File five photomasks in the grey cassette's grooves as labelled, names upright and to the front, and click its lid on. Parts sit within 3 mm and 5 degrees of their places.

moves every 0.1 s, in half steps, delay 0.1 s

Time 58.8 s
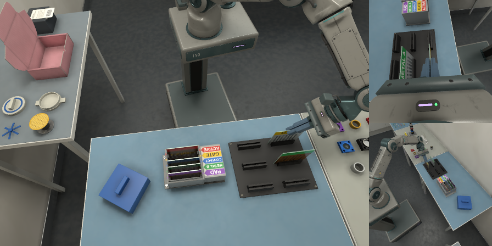C562 R576670330432573492489500599002e572591402

R500482500
R500462500e481478496
R498430501e463462491
R493408497500498500500e454454492
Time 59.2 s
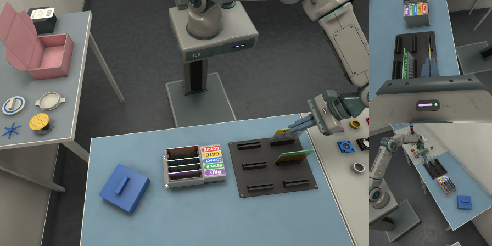C562 R576664330433573492489500599002e570588401

R480398492500484500500e451434509
R462406487500466500500
R443430480500446500500
R432456473500432500500
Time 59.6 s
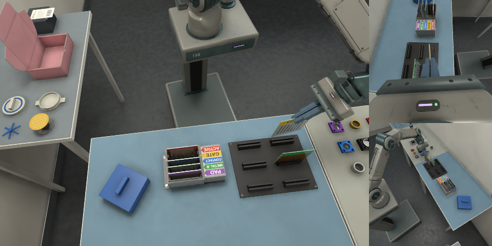C562 R570645328435573480472501596002e560575403

R426480472499426503500
R427492474500426500500
R430498474500426500500
R431500476500426500500
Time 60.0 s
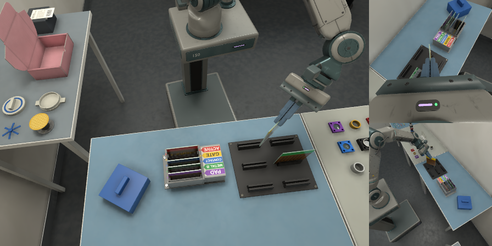C562 R555641322453573450427501568002e544556414

R432502478500424500500
R436502480502426499500
R441500484502432499500
R448502487502440499500
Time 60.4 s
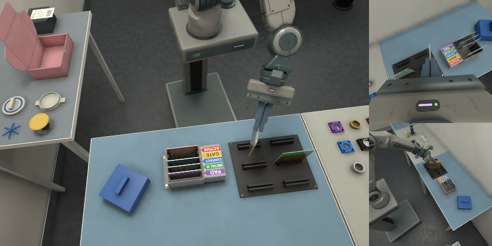C562 R542641318485573433402500521002e528546423

R457502490500448500500
R468500492500462500500
R477500494500472500500
R479502494502476499500
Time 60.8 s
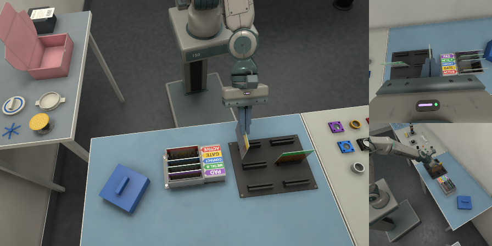C562 R533641316508572432401500488002e515544424

R479502494501476497500
R478500496499476498500
R479500497500476500500
R476500497500472500500
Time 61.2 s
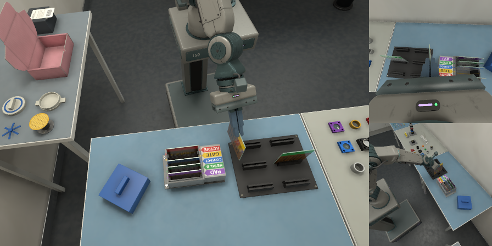C562 R529641315520572434404500471002e497547421

R468500495501466497500
R465498494501462497500
R464496493499460498500
R463496495499456498500
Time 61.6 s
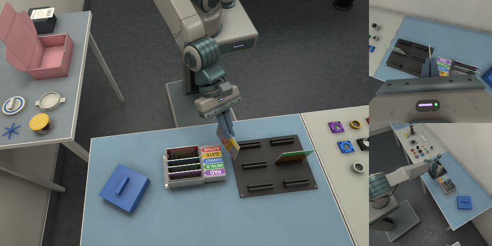C562 R523641314535573441414500449002e466560418

R456498495499450498500
R449500495499444498500
R443502494499434498500
R437502496500428500500
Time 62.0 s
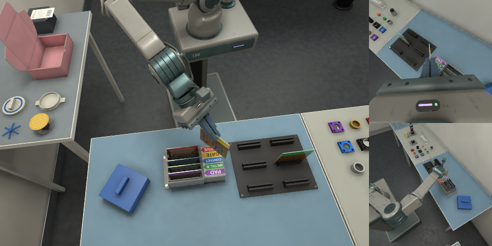C562 R513640313554572457438500421002e440590416

R431506498500424500500
R430510499499424498500
R432524499499428498500
R441536498500438500500
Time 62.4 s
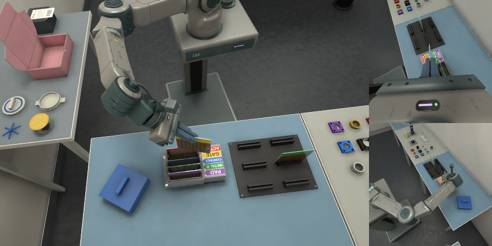C562 R497641312570571490487499401002e439613405

R466540499501460502500
R488536501501482502500
R498522501499494503500
hold
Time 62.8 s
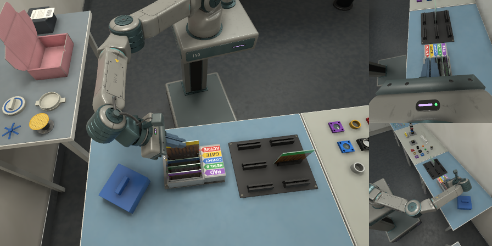C562 R491649312570571508511500401002e447620395

hold
hold
hold
R500502500
R500508500501502502500
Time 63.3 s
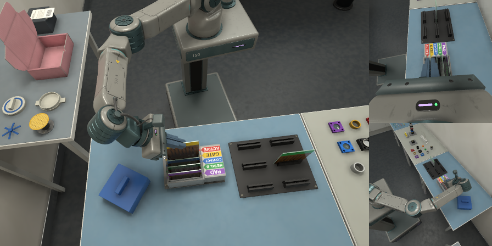C562 R491650312570571508511499401002e447620395

R499518498499502503500
R498524497499502503500
R499528498
R500536500
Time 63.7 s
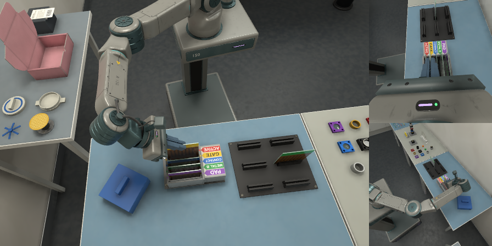C562 R490653312569572507510499401002e446621395

R500546500
R500554500
R503552501
R501540502
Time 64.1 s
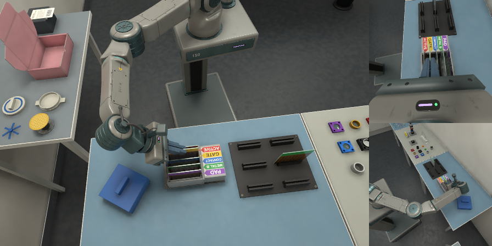C562 R490662311569573507510500401002e446626395

R500528500
R500514500
R500506500
hold
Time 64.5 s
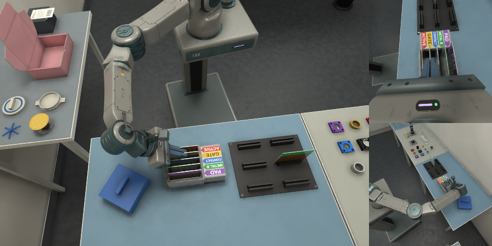C562 R490668311569573507510499401002e445629395

hold
R500504500500500500511
hold
hold
hold
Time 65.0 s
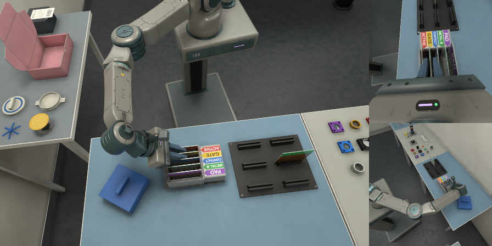C562 R490669311569572506510499401013e445629395

hold
hold
hold
hold
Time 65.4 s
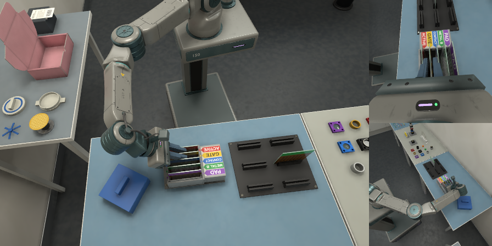C562 R490669312569573506510499401013e445629395

hold
R500486500
R499468498500504500500
R486456490500522500500
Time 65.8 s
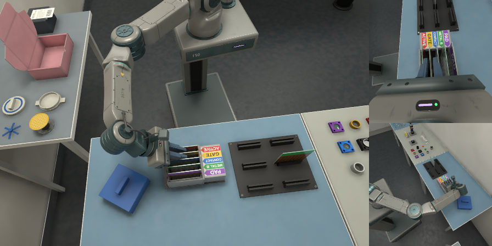C562 R490667311569572506510499400013e445629395

R470456479500542500500
R455466472501558497500
R450480468501568497538
R445492467499572498500
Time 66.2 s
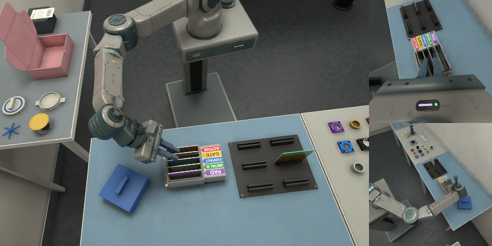C562 R484659307568572484478500403015e439624402

R442496467499572498500
R440498468499572498500
R440500468499574498500
R440500470497574499500
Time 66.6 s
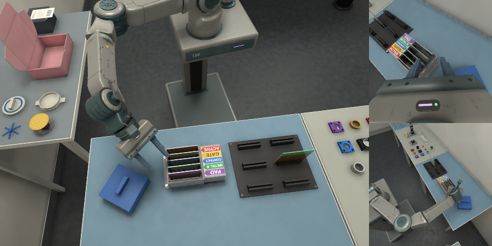C562 R471659300552571452432500427051e431618414

R438500472497574499500
R436500473498574501500
R436500473498572501500
R438498476498568501500
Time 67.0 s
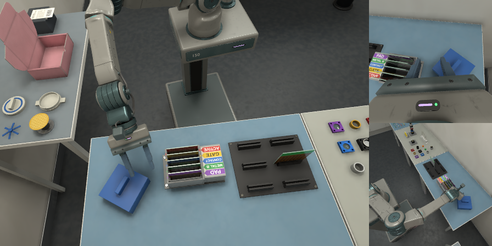C562 R458659294521570431404500471051e432601419

R443500480497564499500
R445502482497560499500
R450504483498556501500e647420424
R451506484498554504500e645448423
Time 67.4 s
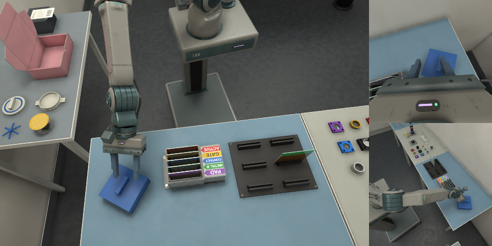C562 R447660290490569428401502515051e452578411

R462514487498544504500e621482432
R473534492498534501500e578512444
R484542494498520501500e529524464
R494540494e493524483
